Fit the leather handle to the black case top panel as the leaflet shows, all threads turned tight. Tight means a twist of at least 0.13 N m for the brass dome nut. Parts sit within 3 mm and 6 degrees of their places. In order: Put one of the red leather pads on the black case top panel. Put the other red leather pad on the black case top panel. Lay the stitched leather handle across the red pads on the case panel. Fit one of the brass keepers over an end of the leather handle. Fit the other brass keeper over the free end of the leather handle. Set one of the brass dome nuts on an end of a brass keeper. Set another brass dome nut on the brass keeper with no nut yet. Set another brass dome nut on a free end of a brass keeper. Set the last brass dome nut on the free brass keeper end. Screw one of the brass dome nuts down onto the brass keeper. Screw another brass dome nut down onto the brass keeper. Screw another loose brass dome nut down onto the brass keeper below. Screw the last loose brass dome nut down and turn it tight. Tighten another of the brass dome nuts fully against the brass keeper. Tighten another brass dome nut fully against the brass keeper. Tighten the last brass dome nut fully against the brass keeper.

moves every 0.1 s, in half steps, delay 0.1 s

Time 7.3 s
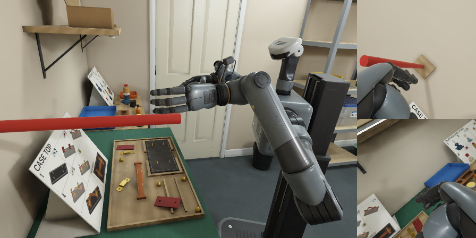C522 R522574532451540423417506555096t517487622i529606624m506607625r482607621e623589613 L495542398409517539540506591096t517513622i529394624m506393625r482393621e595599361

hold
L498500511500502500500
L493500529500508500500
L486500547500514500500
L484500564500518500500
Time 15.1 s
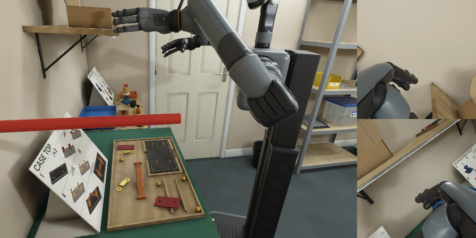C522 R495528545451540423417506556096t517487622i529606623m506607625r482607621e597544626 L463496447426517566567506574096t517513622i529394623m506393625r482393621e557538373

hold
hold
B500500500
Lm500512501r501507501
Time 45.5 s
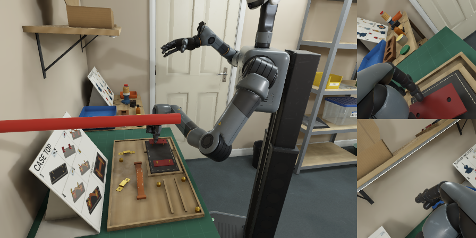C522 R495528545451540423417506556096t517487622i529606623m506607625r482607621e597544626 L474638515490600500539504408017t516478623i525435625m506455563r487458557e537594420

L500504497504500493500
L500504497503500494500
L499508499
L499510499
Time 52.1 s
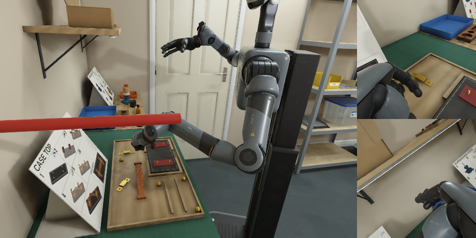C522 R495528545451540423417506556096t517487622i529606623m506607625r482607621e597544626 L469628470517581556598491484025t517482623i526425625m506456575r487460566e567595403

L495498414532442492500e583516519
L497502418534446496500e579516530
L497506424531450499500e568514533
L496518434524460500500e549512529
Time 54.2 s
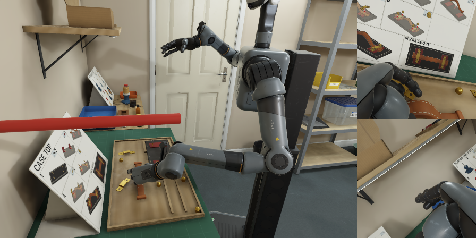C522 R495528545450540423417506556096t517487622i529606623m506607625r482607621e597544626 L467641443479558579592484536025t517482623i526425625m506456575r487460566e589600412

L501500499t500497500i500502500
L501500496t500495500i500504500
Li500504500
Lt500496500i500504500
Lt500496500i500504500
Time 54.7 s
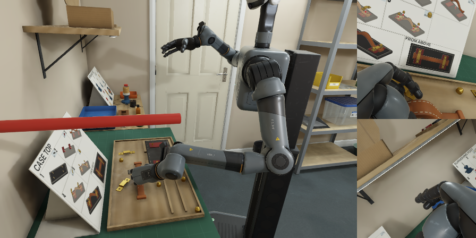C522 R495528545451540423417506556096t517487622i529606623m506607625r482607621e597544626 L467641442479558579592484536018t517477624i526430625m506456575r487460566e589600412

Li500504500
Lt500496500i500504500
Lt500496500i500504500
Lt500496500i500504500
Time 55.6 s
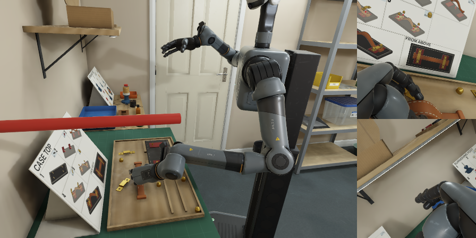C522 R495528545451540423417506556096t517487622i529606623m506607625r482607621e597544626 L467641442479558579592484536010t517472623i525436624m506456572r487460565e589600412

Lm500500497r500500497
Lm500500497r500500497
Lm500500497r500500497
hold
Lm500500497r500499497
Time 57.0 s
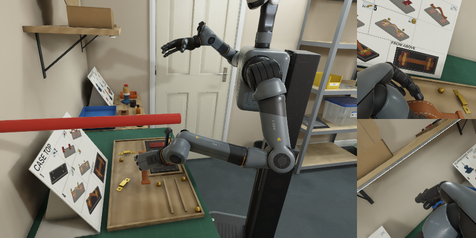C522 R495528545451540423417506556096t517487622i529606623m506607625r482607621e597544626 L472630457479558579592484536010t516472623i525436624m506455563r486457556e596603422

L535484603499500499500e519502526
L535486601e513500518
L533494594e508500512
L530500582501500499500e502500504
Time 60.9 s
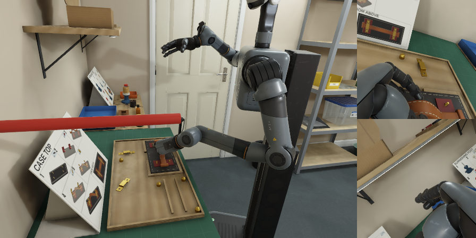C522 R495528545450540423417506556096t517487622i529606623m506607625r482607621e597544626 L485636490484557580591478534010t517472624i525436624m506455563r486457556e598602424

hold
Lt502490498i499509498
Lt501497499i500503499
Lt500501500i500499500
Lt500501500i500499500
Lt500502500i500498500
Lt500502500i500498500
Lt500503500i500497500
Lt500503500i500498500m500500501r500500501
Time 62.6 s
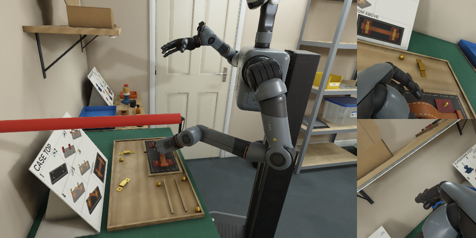C522 R495528545451540423417506556096t517487622i529606623m506607625r482607621e597544626 L485634490484557580591478534018t516478624i526430625m506457574r487460566e598602424

L483454474491506497500
L467466447477512498500
L452486425463520496500
L443500414456524497500
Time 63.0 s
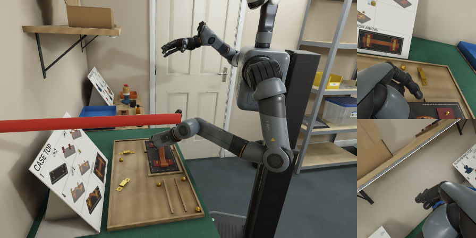C522 R495528545450540423417506556096t517487622i529606623m506607625r482607621e597544626 L480626482490567573593481531018t516478624i526430625m506456575r487459566e586600412

L440510409452526499500
L440512409450526500500e415454432
L441512410452524502500e424452443
L443514412452524505500
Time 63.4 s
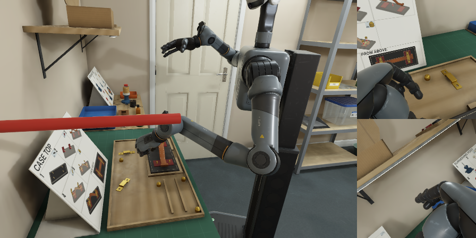C522 R495528545450540423417506556096t517487622i529606623m506607625r482607621e597544626 L467629461502589545598489517018t516478624i526430625m506456575r487459566e567591397

L444516413454526506500
L447520416455524507500
L455526425459520509500
L465534443471516508500
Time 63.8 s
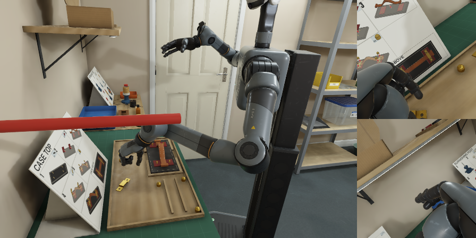C522 R495528545450540423417506556096t517487622i529606623m506607625r482607621e597544626 L455633441503599511600497501018t516478624i526430625m506456575r487459566e557583392

L476540461483510506500
L488538481
L498530493497500500500
L501516499
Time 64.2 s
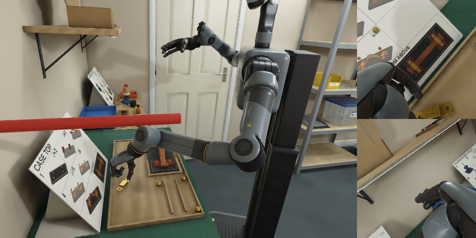C522 R495528545450540423417506556096t517487622i529606623m506607625r482607621e597544626 L451642434500600500600500495018t516478624i526430625m506456575r487459566e556584393

hold
hold
hold
L499502501t500495500i499505500
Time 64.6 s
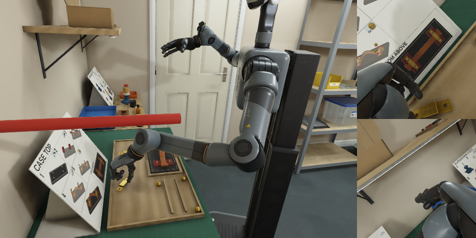C522 R495528545451540423417506556096t517487622i529606623m506607625r482607621e597544626 L451643434500600500600500496018t516478624i526430625m506456575r487459566e556584393

L497504503501498501500i499509500
L496504504t500495500i499504500
L499506501t500496500i499505500
L500506500t501496500
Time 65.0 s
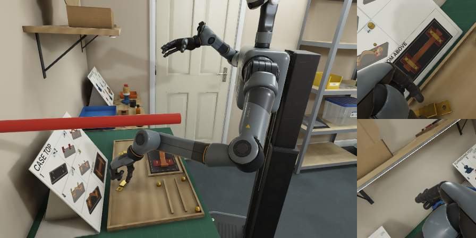C522 R495528545451540423417506556096t517487622i529606623m506607625r482607621e597544626 L450644434500600500600500496009t517472624i525436625m506456575r487459566e556585394

L501506501t501499500i500502500
L501506501t501494498i500506498m500500498r500500499
L500506500t500499500i500501500m500500499r500500501
L500506500t500495499i500505499m500500499r500500499
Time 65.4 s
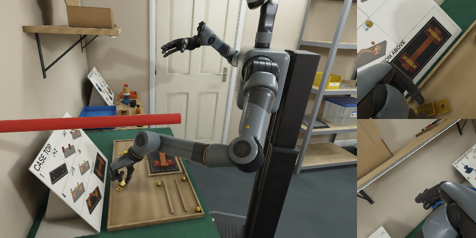C522 R495528545451540423417506556096t517487622i529606623m506607625r482607621e597544626 L450645434500600500600500496002t517467623i525442624m506456574r487459566e556586394

L500506500t500492498i499508497m500500497r500500497
L500506500t499501501i500498501m500500501r500500501
L500506500i500494501r500500502
L500506500i501491503
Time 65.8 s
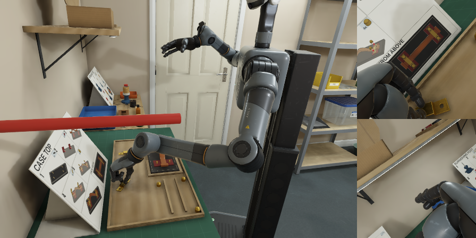C522 R495528545450540423417506556096t517487622i529606623m506607625r482607621e597544626 L450646434499600500600501496000t517466623i524445623m506456574r487460566e556586395

L500500500i501491502
Li500497501
Lt501501500i500501500
hold
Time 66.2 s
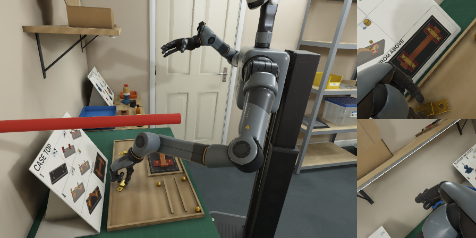C522 R495528545451540423417506556096t517487622i529606623m506607625r482607621e597544626 L450646434500600500600500496005t516468624i525437625m506456575r487459567e556586395

hold
hold
L501500499t500494500i500506500
hold
L503500497t500494500i500506500
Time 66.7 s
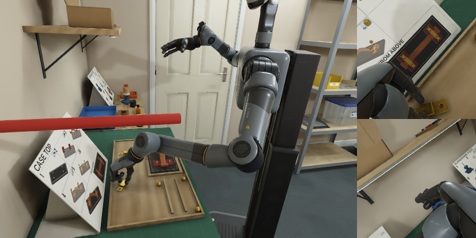C522 R495528545451540423417506556096t517487622i529606623m506607625r482607621e597544626 L451646434500600500600500496001t517466624i525441625m506456575r487459567e556586395

Lt500494499i500501499
Lt500494499
L500504500t500498499i500505499
Lt500496498i499509498m500500498r500500498
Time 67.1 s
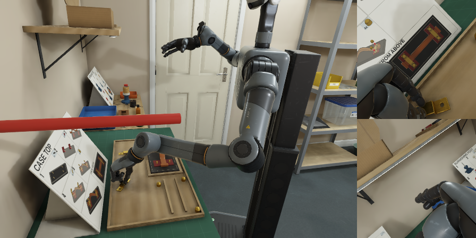C522 R495528545450540423417506556096t517487622i529606623m506607625r482607621e597544626 L451646434500600500600500496000t517460623i524444625m506456575r487459567e556586394

Lt501492497i499512496m500500497r500500497
Lt501491497m500500497
Lm500500497r500500497
Li499511496m500500497r500500497
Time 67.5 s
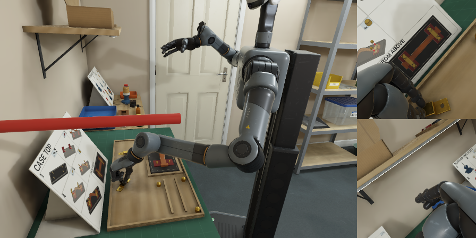C522 R495528545450540423417506556096t517487622i529606623m506607625r482607621e597544626 L450646434499600500600501496000t517461623i524446625m506456571r487459564e556586394

Lm500500497r500500497
Lm500500497r500500497
L500494500
L503484500m500500497r500499497
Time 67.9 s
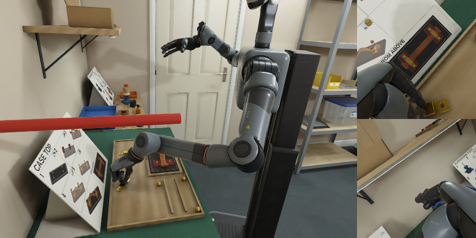C522 R495528545451540423417506556096t517487622i529606623m506607625r482607621e597544626 L451646434500600500600500496000t516461623i524446625m506456567r487459560e556586394

L507470507500504500500
L522462520500514500500m500500497r500499498
L537460534500528500500
L551466550501542499500
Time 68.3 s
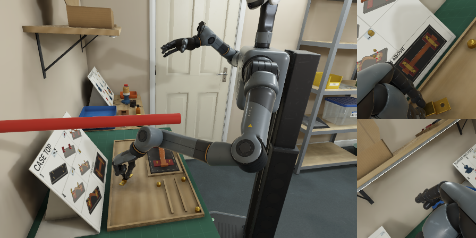C522 R495528545451540423417506556096t517487622i529606623m506607625r482607621e597544626 L455638438499600500599501485000t516461623i524447625m506456564r487458557e558582390

L562474560501552499500m500499499r500499499
L569480567501558499500
L572484569501560499500
L572484572501562499500
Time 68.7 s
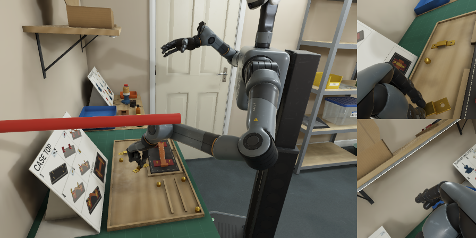C522 R495528545451540423417506556096t517487622i529606623m506607625r482607621e597544626 L470633452500600500584500446000t516461623i524447625m506455563r486457557e560573383

L571486571501560499500
L566490567503556500500
L559500557501548499500
L547514546501534499500
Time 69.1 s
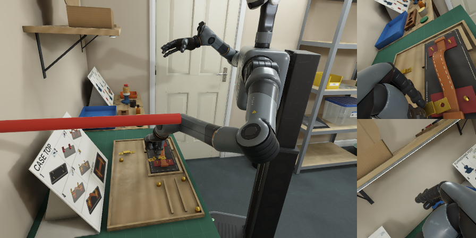C522 R495528545450540423417506556096t517487622i529606623m506607625r482607621e597544626 L484632467500600500555500417000t516461623i524447625m506455563r486457556e556567381

L532524533501520499500
L516528515
L504522504
L501512501
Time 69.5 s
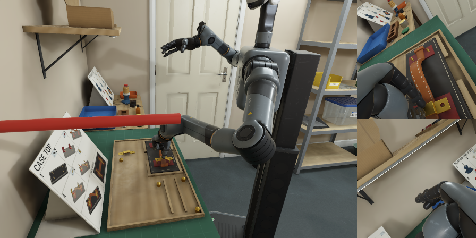C522 R495528545450540423417506556096t517487622i529606623m506607625r482607621e597544626 L489637471500600500548500412000t516461623i524447625m506455563r486457556e555570383

hold
hold
hold
L497500500501504501500
L494502503501506501500
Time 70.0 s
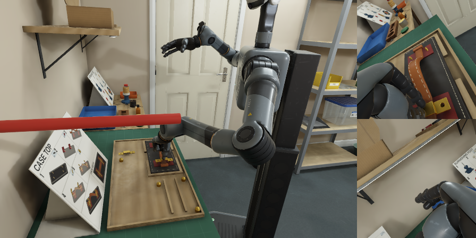C522 R495528545451540423417506556096t517487622i529606623m506607625r482607621e597544626 L489638472500600501547501412000t516461623i524447625m506455563r486457556e555570383

L494504503503506500500
L496504504503506500500
L497504503500504500500
L501506501
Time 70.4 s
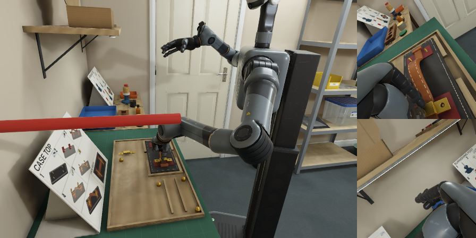C522 R495528545451540423417506556096t517487622i529606623m506607625r482607621e597544626 L487638472500600502543502410000t516461623i524447625m506455563r486457556e553570383

L500506500
L500506500
L500504500
L500506500
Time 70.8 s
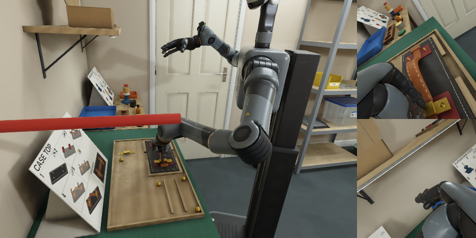C522 R495528545451540423417506556096t517487622i529606623m506607625r482607621e597544626 L487640472500600502543502410000t516461623i524447625m506455563r486457556e553571384

L500506500
L500504500
L500504500
L500506500
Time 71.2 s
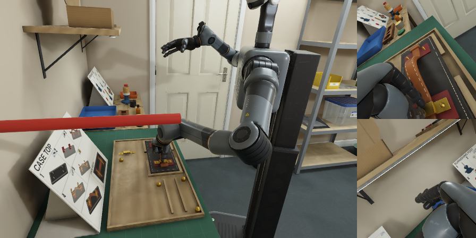C522 R495528545451540423417506556096t517487622i529606623m506607625r482607621e597544626 L487641472500600502543502410000t516461623i524447625m506455563r486457556e553571384

L500506500
L500500500
hold
hold
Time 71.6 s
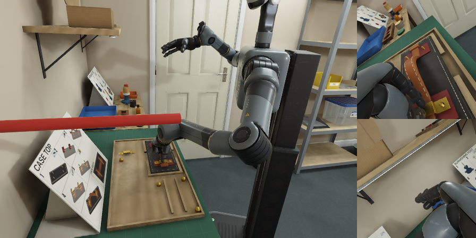C522 R495528545451540423417506556096t517487622i529606623m506607625r482607621e597544626 L487641472500600502543502410000t516461623i524447625m506455563r486457556e553572384

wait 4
Lt501493498i499507497m500500502r500501501
Lt501500499i500500499m500501507r500501505
Lt501506500i501493500m500501507r500504507
Lt501507500i501492500m500500506r500502507
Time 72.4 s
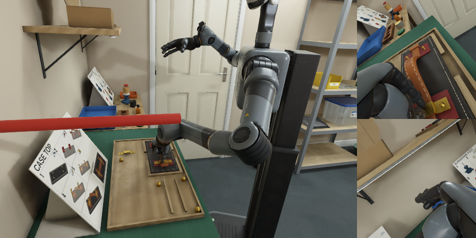C522 R495528545451540423417506556096t517487622i529606623m506607625r482607621e597544626 L487641472500600502543502410000t516462623i524446625m506456568r487458560e553572384

Lm500500506r500500506
hold
Lr500500502
hold
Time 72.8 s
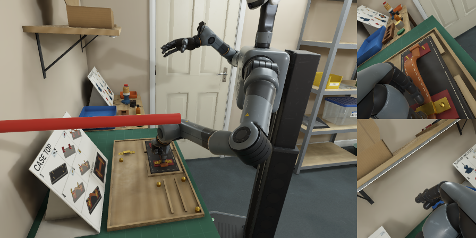C522 R495528545450540423417506556096t517487622i529606623m506607625r482607621e597544626 L487641472500600502543502410005t517468623i525439625m506456575r487460567e553572384

L501498499
L501496499
L500486500
L499476501
L488464508
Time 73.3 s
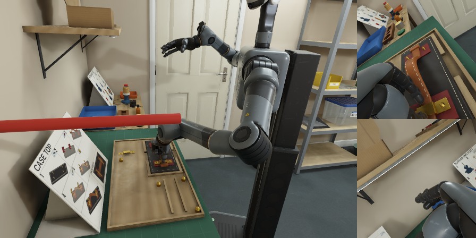C522 R495528545451540423417506556096t517487622i529606623m506607625r482607621e597544626 L487639472500600502543502410005t517468623i525439625m506456575r487460567e553570383

L471458514500498500500
L446466526500496500500
L422478540499494499500
L408488546497492500500
